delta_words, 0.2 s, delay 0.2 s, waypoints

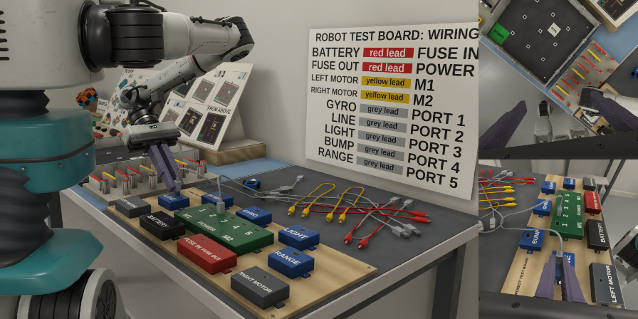R -151 310 974, 45 69 -56, -78 0 -62, 11. L -353 33 1164, 0 100 0, 100 0 -4, 128. Base. Camera 364, 0 25 97, 100 0 0

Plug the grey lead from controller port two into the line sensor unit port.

R right 1 up 2 near 2 tipaway 1 tipleft 1 close 11 L left 1 B500500500
